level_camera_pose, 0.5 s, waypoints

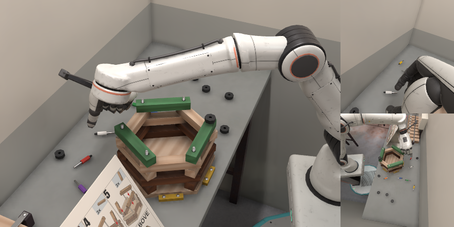R -210 791 913, -37 92 10, 24 -1 97, 26, tips 21 34 177, 21 100 178, 9 62 105, -14 57 93, -30 55 84. Base. Camera 969, 0 65 76, 100 0 0
R448698478463592510524499597026t500500500i500500500m500500500r500500500l500500500 B500500500

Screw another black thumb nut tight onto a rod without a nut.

R416725479461592509523500597026i500499500
